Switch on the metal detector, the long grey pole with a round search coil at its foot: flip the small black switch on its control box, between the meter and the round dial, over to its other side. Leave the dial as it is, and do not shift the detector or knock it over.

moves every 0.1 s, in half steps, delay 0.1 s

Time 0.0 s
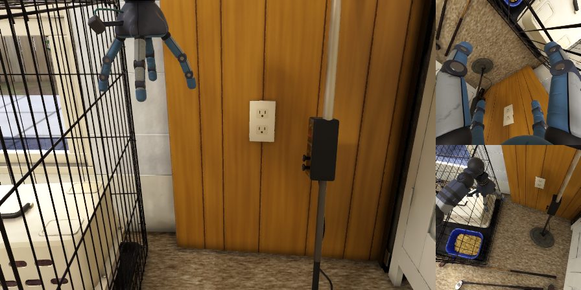C522 R463538427500600500495500600150t500414647i586500647m500586647r414500647e435482367

hold
R514496504
R536488510
R550482515
R552480515
R538486510
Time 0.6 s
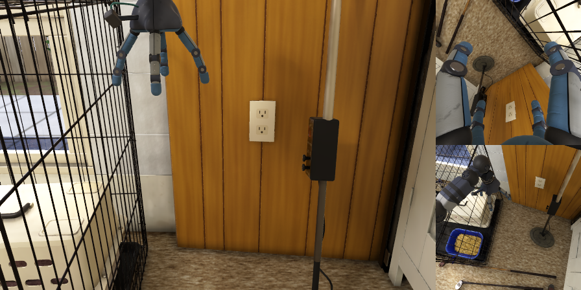C522 R471535429500600500495500600150t500414647i586500647m500586647r414500647e439478370

R518494504
hold
hold
hold
Ri503500499r497500499
Ri511500495r489500495
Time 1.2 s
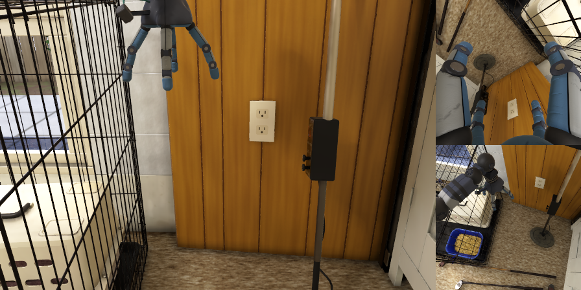C522 R475534430500600500495500600150t500414647i586500647m500586647r414500647e442475372

Ri517500491r483500491
Ri521500487r479500487
Ri517500489r483500489
Ri512500492r488500492
Ri508500494r492500494
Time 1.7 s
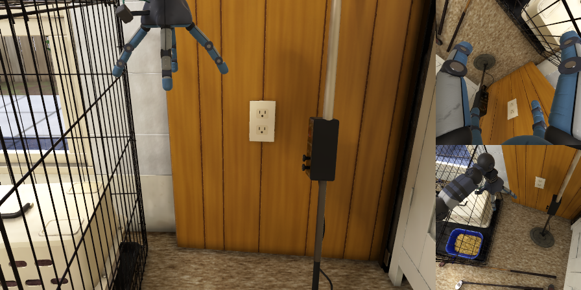C522 R475534430500600500495500600150t500414647i609500634m500586647r391500634e442476372

hold
hold
R506496502t500504500m500496500
R516492506t500507500m500493500
R518494508t500510500m500490500
R510498504t500510500m500490500
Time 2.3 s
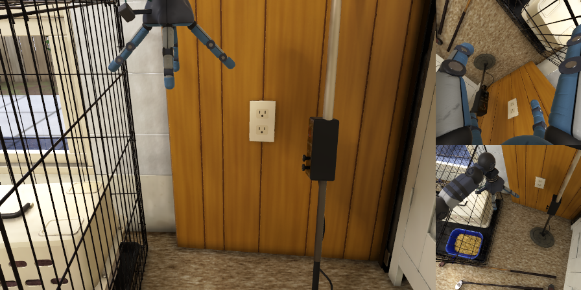C522 R476533431500600500495500600147t500418647i615500629m500582647r385500629e443474373

Rt500509500m500490500
Rt500507500m500490500
Rt500505500m500489500
Rt500505500m500489500
Rt500506500m500489500 B499502496
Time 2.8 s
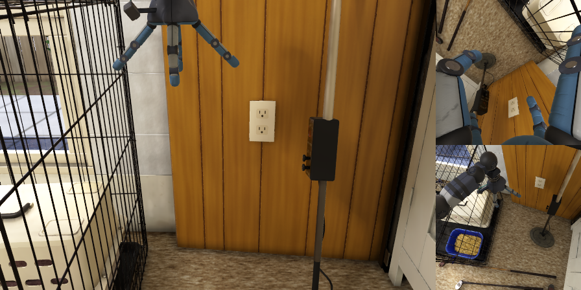C522 R478533431500600500495500600118t500432647i615500629m500566647r385500629e444473373

Rt500507500m500489500 B498507489
Rt500508500m500489500 B496512481
Rt500508500m500489500 B494518473
Rt500508500m500488500 B492523464
Rt500508500m500488500 B491527457
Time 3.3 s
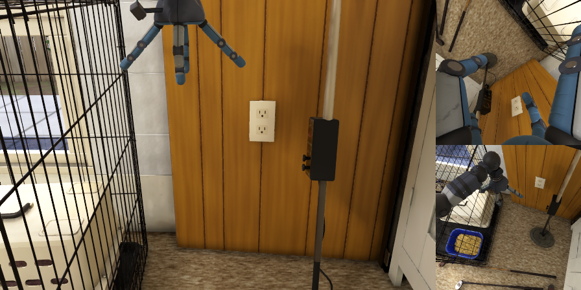C522 R481533432500600500501500600091t500442647i615500629m500550647r385500629e445474376

Rt500507500m500488500 B490532450
Rt500508500m500488500 B489536444
Rt500510500m500488500 B489540437
Rt500511500m500494500 B488543432
Rt500511499m500494499 B487546428
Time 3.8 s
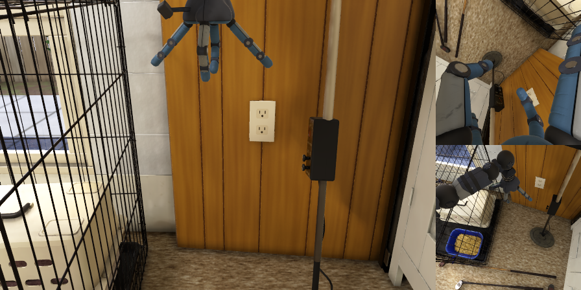C522 R496533435500600500520500598062t500455647i615500629m500533647r385500629e449474387

Rt500511499 B486549425
Rt500511500 B486551421
Rt500504499i499500500m500492498r501500500 B486552419
Rt500499500i500500499m500499500r500500499 B486552418
Rt500501500i500500499r500500499 B485552418
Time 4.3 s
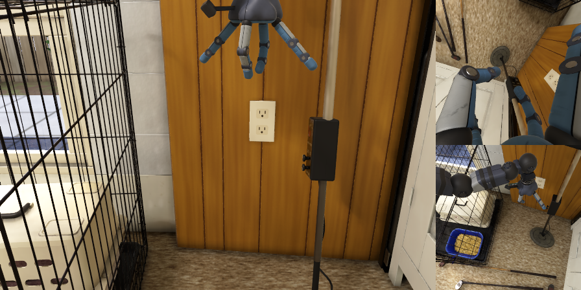C522 R521533433500600500550500586038t500470646i614500630m500524646r386500630e463473404

Rt500504499i501500500m500497499r499500500 B485552418
Rt500512496i499500501m500485494r501500502 B486552420
Rt500501501i501500500m500502501r499500500 B486550422
Rt500499502m500506502 B487548425
B487546429
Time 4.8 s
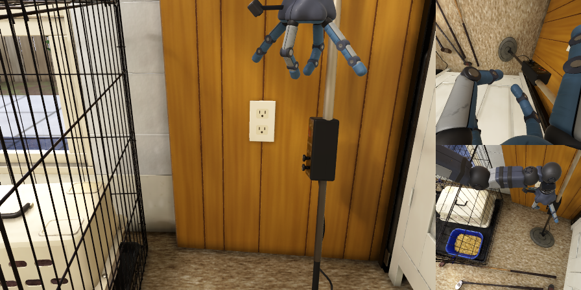C522 R543533424500600500574500567028t500475645i615500629m500520644r385500629e478473414

B488543434
Ri499500501 B488539439
B489534445
B491530451
B492526458
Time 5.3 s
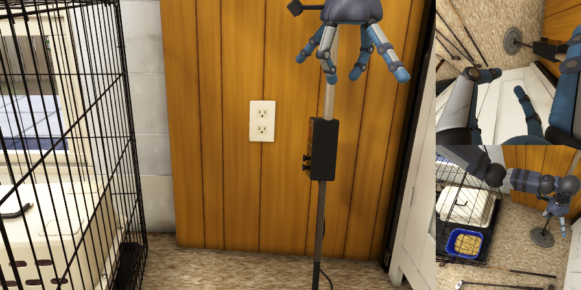C522 R556533414500600500587500550037t500473647i615500629m500526646r385500629e489473418

B494521466
B499514475
B501505483
B501500491
hold
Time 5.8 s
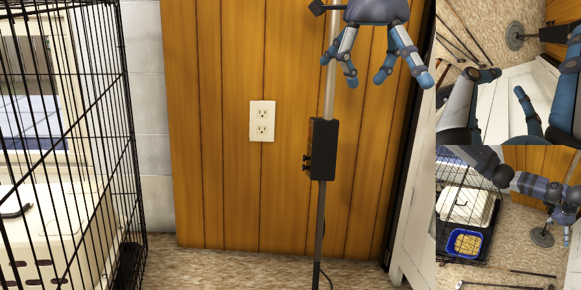C522 R562533406500600500592500539037t500473647i615500629m500526646r385500629e496473417

hold
R502498500
hold
hold
hold
R502504502
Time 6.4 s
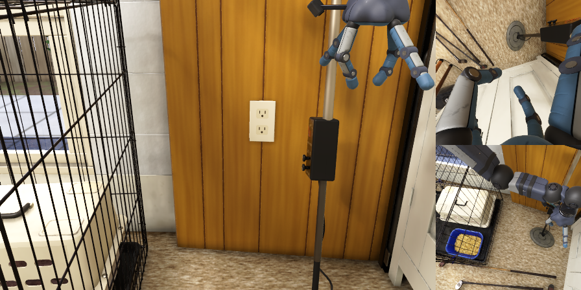C522 R561533405500600500592500539037t500473647i615500629m500526646r385500629e495473417

R504512510500496498500
R508524518500492494500
R512538528500490492500
R516550534498488490500
R519558542496484486500
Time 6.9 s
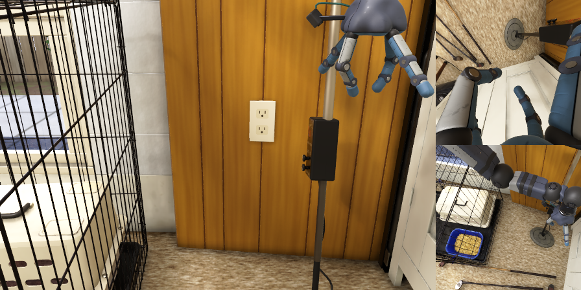C522 R564540410504600500590496544037t500473647i615500629m500526646r385500629e495475420

R515568546494480484500
R509578548490476482500
R505584546486474480500
R497586540480470480500
R488584534476466478500
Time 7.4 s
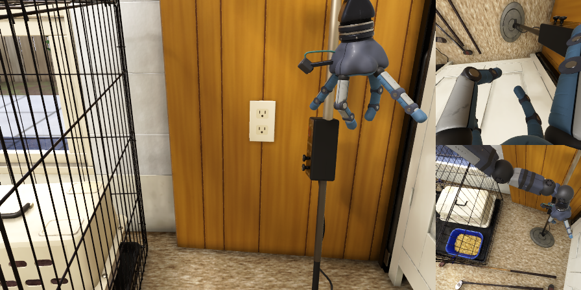C522 R567557420518598494579489560037t500473647i615500629m500526646r385500629e491478427

R478580528470464478500
R468576520464462478500
R464564514460458479500
R460552507456454481500
R456538501452450481500
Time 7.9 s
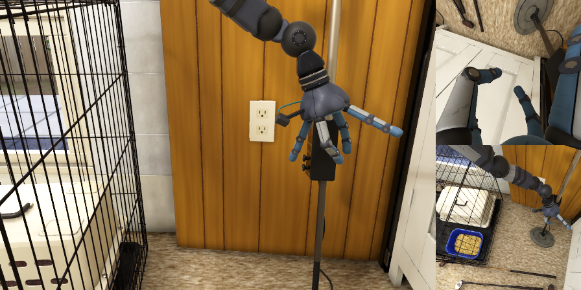C522 R560579427543587475548501588037t500473647i615500629m500526646r385500629e481484439

R456522499450448481500
R454510501448448481500
R456498505450448481500
R462488508452448483500e464514514
R458486509454452485500e474508514
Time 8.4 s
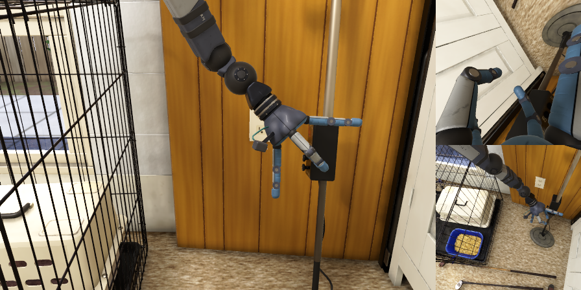C522 R551582427569565468509536593037t500473647i615500629m500526646r385500629e472488443

R468478516458454485500e476508512
R468478518464458486500e474508506
R468482514470464488500e476506502
R476484516476470490500
R482488514482478492500
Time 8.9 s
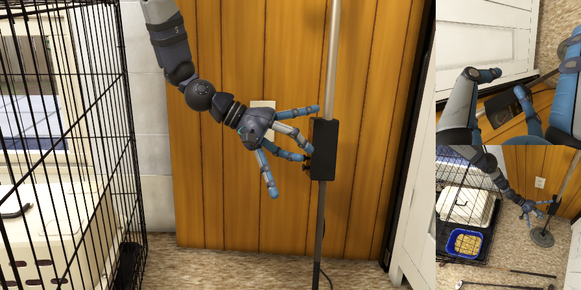C522 R541577431587545480481569570037t500473647i615500629m500526646r385500629e466490446

R490492508488486496500
R494496504494494498500
hold
hold
hold
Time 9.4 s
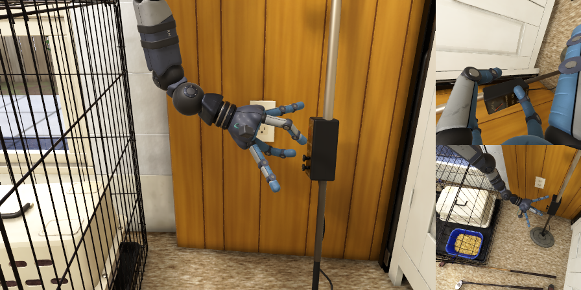C522 R539575434591540486476576560037t500473647i615500629m500526646r385500629e464491446

hold
R510486512502502496500
R522472528504504494500
R533456548506506490500
R535446560506508488500
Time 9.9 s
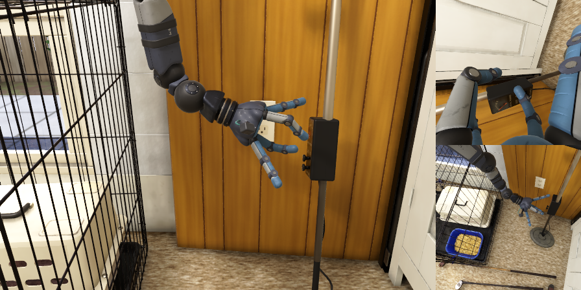C522 R541572436591538485479576562037t500473647i615500629m500526646r385500629e465490448

R527440564508510486500
R521438566510510486500
R513444560512508488500
R507448554510508488500
R503458542508506490500
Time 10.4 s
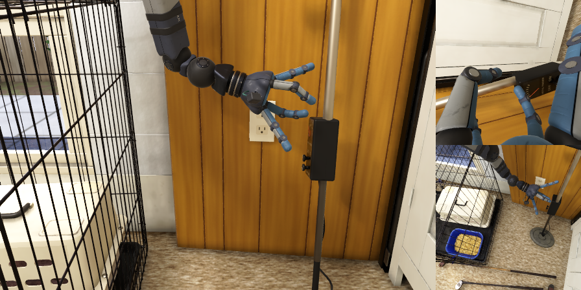C522 R548555454594527480494571570037t500473647i615500629m500526646r385500629e464484463

R498472530508504492500
R500486514
hold
hold
hold
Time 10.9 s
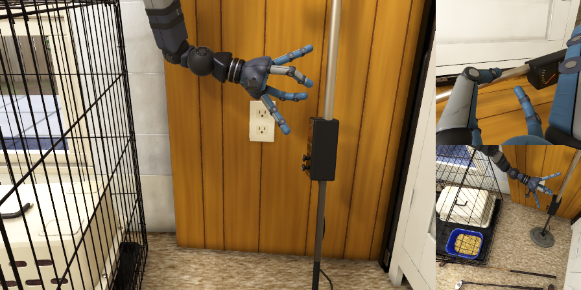C522 R548550460595524479499568573037t500473647i615500629m500526646r385500629e463483466

R500500500
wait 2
R500506500e500506500
R500518500e498518500
R500530500e500530500
R500540500e494544494
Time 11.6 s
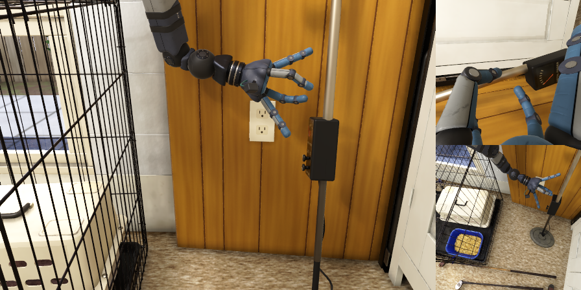C522 R548553460595524479499568573037t500473647i615500629m500526646r385500629e463485466

R500550500e480564468
R498552500e476568464
R498550498e488556480
R502546504e500544500
R502546502e500544500
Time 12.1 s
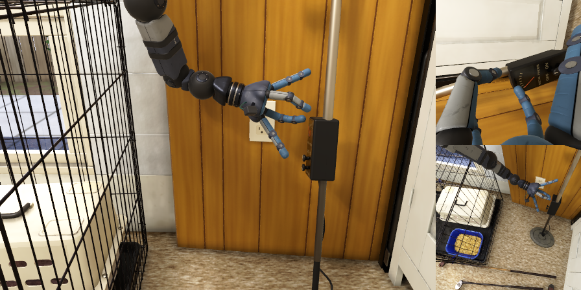C522 R548566460595524479499568573037t500473647i615500629m500526646r385500629e460500460

R500544500e500542502
R500544498e502540504
R502544502e500542500
R500546502e498546498
R498546500e500544500
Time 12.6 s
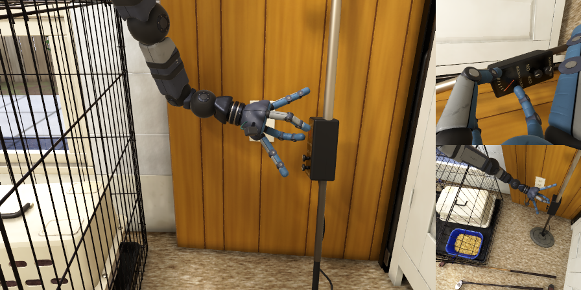C522 R548579460595524479499568573037t500473647i615500629m500526646r385500629e460515461

R500544500e502542502
R502544500e500542500
R500542500e504538506
R498536500e516522528
R500524502e524508538
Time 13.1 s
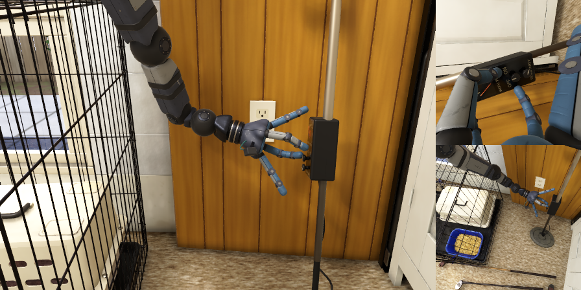C522 R548591459595524479499568573037t500473647i615500629m500526646r385500629e462525463

Re514502522
hold
hold
hold
hold
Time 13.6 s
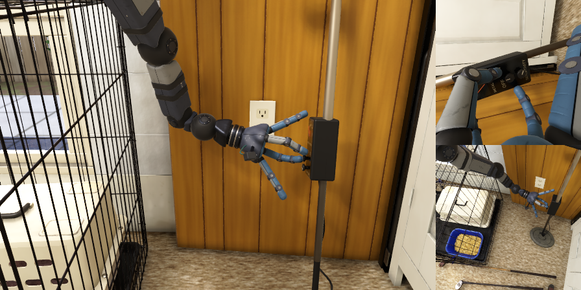C522 R548592460595524479499568573037t500473647i615500629m500526646r385500629e463525466

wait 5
R506504494500504502500t500503500m500498500
R512506488498506506500t500506500m500495500
R512504490
R508500498t500506500m500495500
R504500500t500505500m500495500
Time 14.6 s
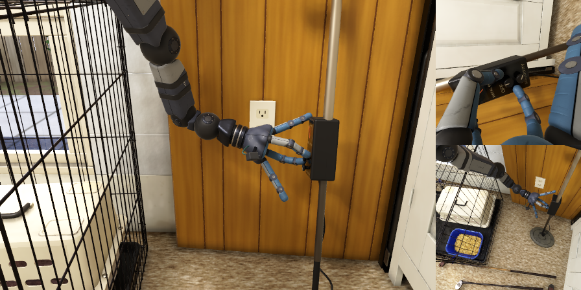C522 R550593458593526476499569572029t500478647i615500629m500523647r385500629e465524466

R504500500t500506500m500495500
Rt500506500m500495500
Rt500505500m500495500
Rt500505500m500495500
Rt500504498m500494497r501500501
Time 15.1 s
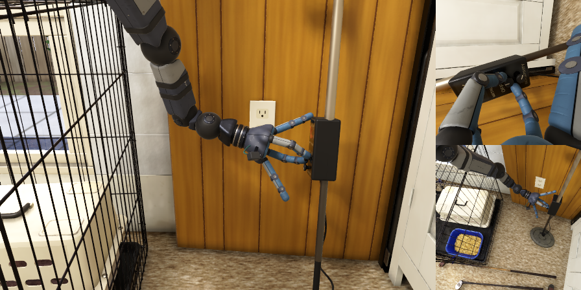C522 R550593458593526476499569572015t500486647i615500629m500517647r385500629e465524466

Rt500510494i497500502m500485492r503500503
R502502498t500515490i494500505m500477486r507500506
Rt500513492i494500505m500480489r508500506
Rt500508496i494500505m500488494r507500506
R500500500t500506497i494500505m501490495r506500505
Ri493500505r507500504
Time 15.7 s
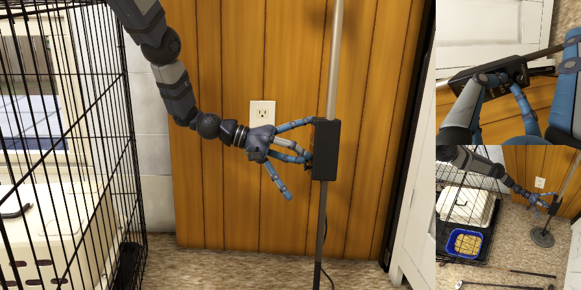C522 R550593458594526476499569572012t500487646i608500635m499516646r393500635e465524465

Ri495500503r497500497
Rm501490495r497500497
Rr496500498
Rr496500497
hold
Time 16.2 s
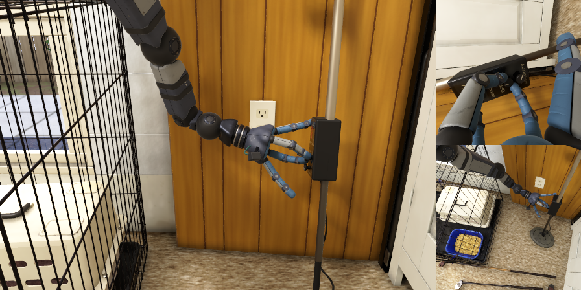C522 R550593458593526476499569572013t500487647i601500639m500516646r397500639e465524465

Rr497500497
Rr497500497
hold
hold
hold
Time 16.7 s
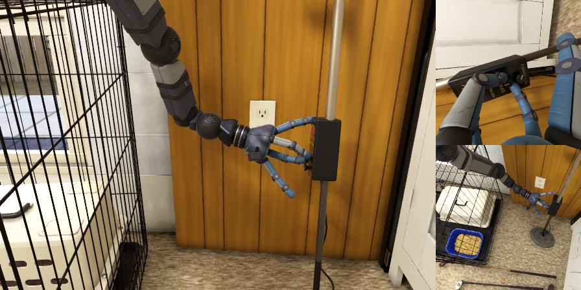C522 R550593458593526476499569572013t500487647i602500639m500516646r393500634e465524465

Rr492500493
hold
hold
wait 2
Rt500503498i512500491m500496498r500500501
Rt500506497i508500494m500491496r502500502
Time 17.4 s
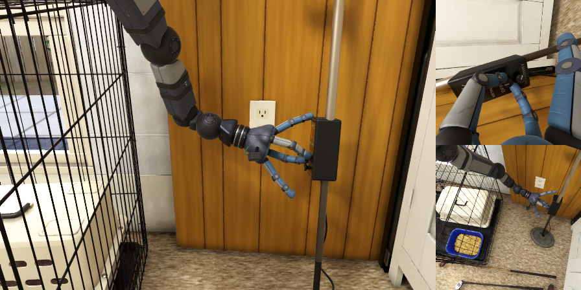C522 R550593458593526476499569572013t500487647i602500639m500516646r385500628e465524465

Rt500509496i499500500m500487494r506500505
Ri493500505r506500505
Rr506500505
Ri493500504r506500505
Ri494500504r495500496
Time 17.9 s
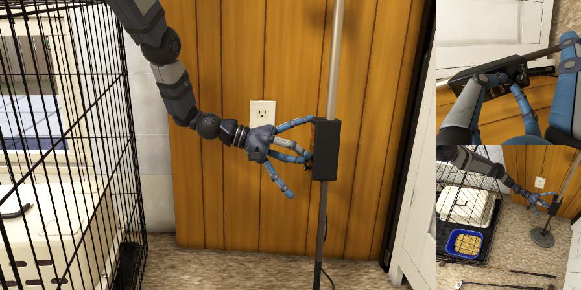C522 R550593458593526476499569572013t500487647i603500638m500516646r390500633e465524465

Rr495500496
Rr496500496
Rr497500497
Rr496500496
hold
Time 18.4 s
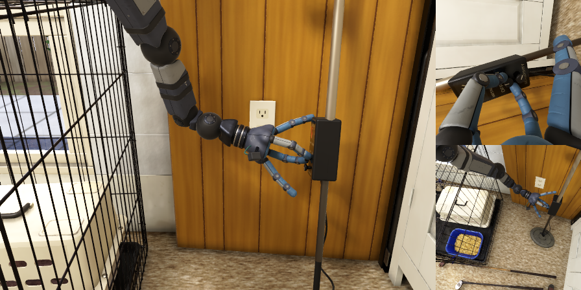C522 R550593458593526476499569572013t500487647i597500642m500516647r388500631e465524465

Rr498500498
hold
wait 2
R500500498508500496500
R500500498516498492500
R498502496522494488500
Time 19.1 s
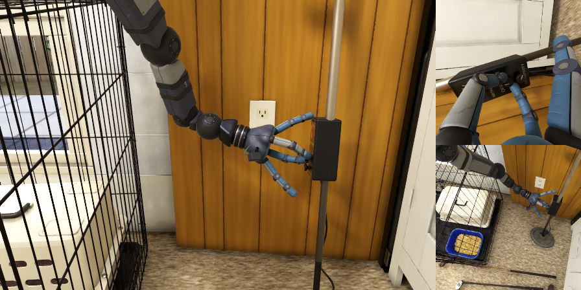C522 R550593458594526477500567574013t500487647i597500642m500516647r385500628e465525465

R498502496528492486500
R498502496532494488500
R498502498532498492500
R498502498534500494500
R500502498534500494500
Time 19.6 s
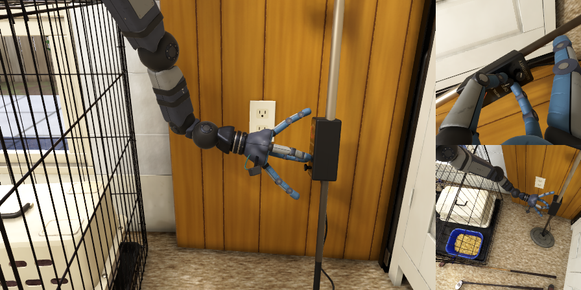C522 R550593458597520487503546589012t500487647i597500642m502516647r385500628e464527461

R500502498534502494500
R498502498536502494500
R498502498536502494500
R500502498534502496500
R500502500534502496500
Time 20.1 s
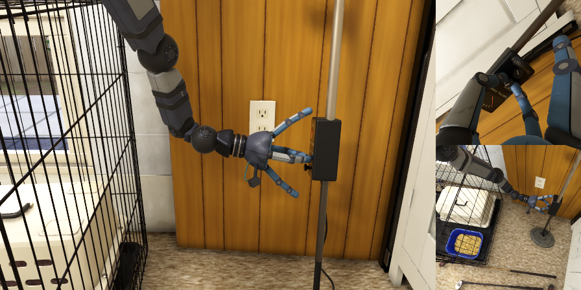C522 R550593458598517492506511599012t500487647i597500642m501516647r385500628e464528459

R500502500534502496500
R498502498534500498500
R498500498536500498500
R500500500536502498500
R498502498534502498500
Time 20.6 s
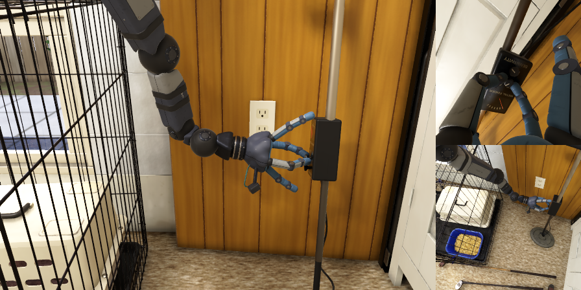C522 R550593458599516496507481598012t500487647i597500642m502516647r385500628e465528458

R498502498534502498500
R500502498534502498500
R498502500532502498500
R498502500528502498500
R500500500522500500500
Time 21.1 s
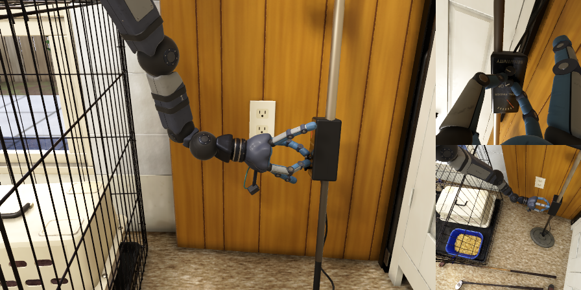C522 R550593458599514499508449585012t500487647i597500642m502516647r385500628e464529455

R500500498516500500500
R500500500
R498500500502500500500
R500500500
hold
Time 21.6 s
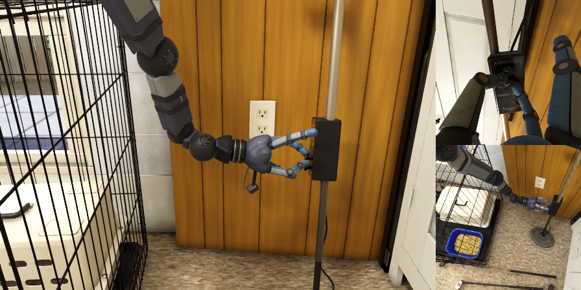C522 R550593458599514501508441580012t500487647i597500642m503516647r385500628e465529456

Rt500506497m498490495
Rt500502499m499497499
Rt500499500m500501500
hold
Rt500499500
Rt500499500m499501500
Rt500496500m499503500
Rt500491500i506500496m498507500
Rt500486499i511500492m498509499r500500501
Rt500485499i513500491
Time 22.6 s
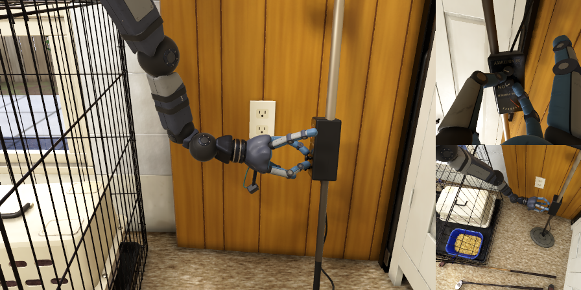C522 R550593457599514501508441580025t500481646i600500640m502522647r385500628e465529456

Rt500493500i511500492m498504500
Rt500500501i507500494
Ri504500496m499500500r501500501
hold
Rt500501500i502500498
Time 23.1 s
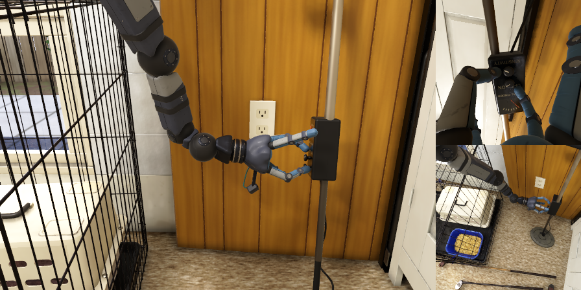C522 R550593458599514501508441580039t500472647i612500631m500527647r385500629e465529456

R494500502498500500500
R490498502496500500500i501500500
R488498502496500500500
R490498502496500498500
R492500500
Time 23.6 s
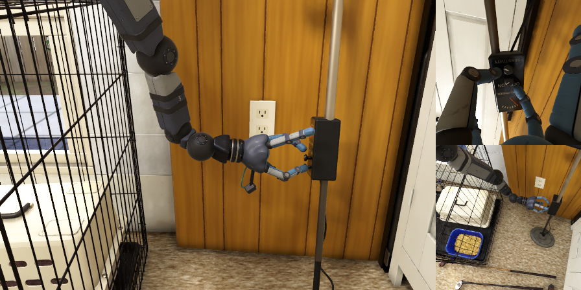C522 R548593458599514500508442581038t500473647i615500628m500527646r385500629e464529457

hold
hold
hold
hold
R500498500
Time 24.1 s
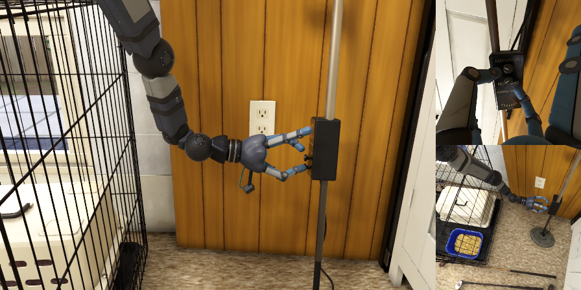C522 R548593458599513500507443582038t500473647i615500629m500527646r385500629e462530456

R500492500e506488508
R502478502e504476504
R500464500e504462504
R500454498e502456504
R500448500e500456502
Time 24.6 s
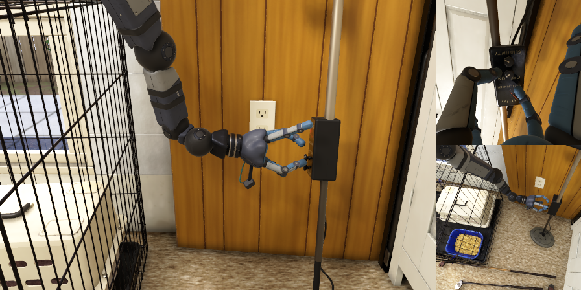C522 R548589458599513500507443582038t500473647i615500629m500527646r385500629e464525457

R500448500e498456500
R500452500e498458500
R500454500e498458498
R500456500e498458498
R500456500e498458498
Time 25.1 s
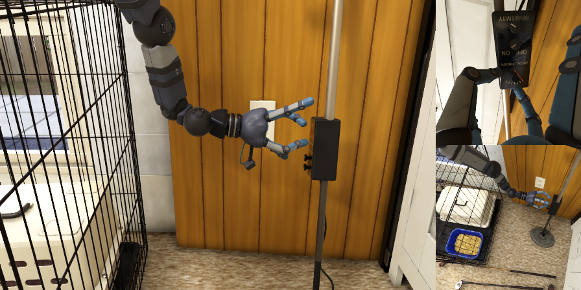C522 R548575458599513500507443582038t500473647i615500629m500527646r385500629e464512458

R500454498e498458498
R500456498e500458498
R500466500e498460494
R500480500e496476492
Re498492496
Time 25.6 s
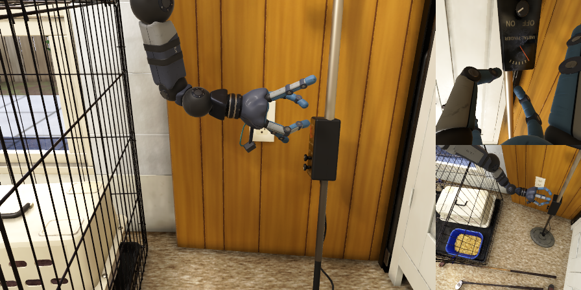C522 R548564458599513500507443582038t500473647i615500629m500527646r385500629e463500457

hold
hold
hold
hold
R492512490500500504500t500497500m500503500
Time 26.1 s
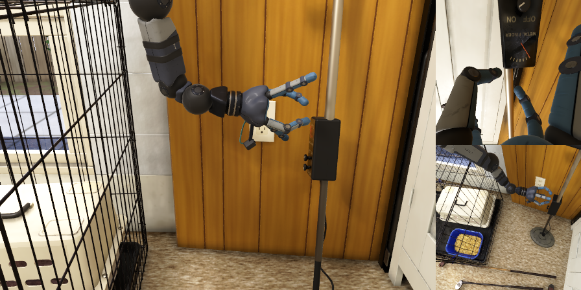C522 R548563458599513500507443582038t500473647i615500629m500527646r385500629e463500457

R484524476502502506500t500493500m500507500
R476534462502504510500t500490500m500510500
R467542454502504512500t500489500m500511500
R465544452504504512500t500489500m500512500
R463544450504504512500t500490500m500511500
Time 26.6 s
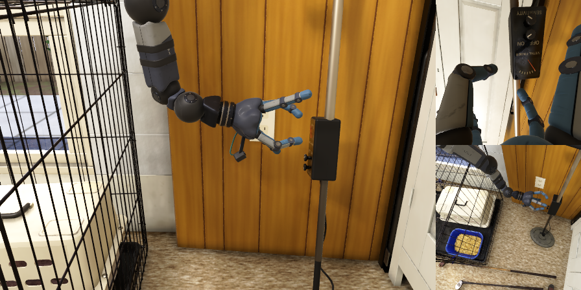C522 R542571450598521498514443581059t500461647i615500629m500537647r385500629e461501454

R472534462504504510500m500508500
R482520478502504506500
R492510490
hold
hold
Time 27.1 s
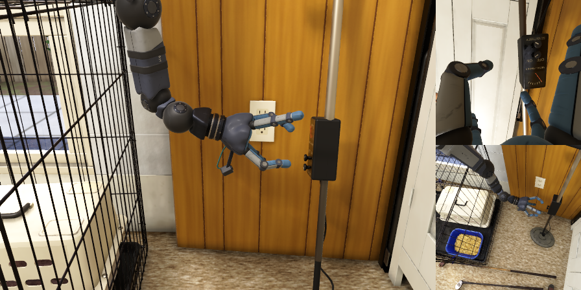C522 R536578442596527496519442579077t500453647i615500629m500546647r385500629e458504449

hold
hold
hold
hold
hold
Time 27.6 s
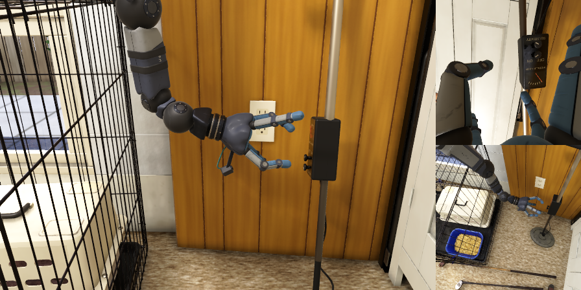C522 R536578442596527496520442579077t500453647i615500629m500547646r385500629e458504449

hold
hold
hold
hold
hold
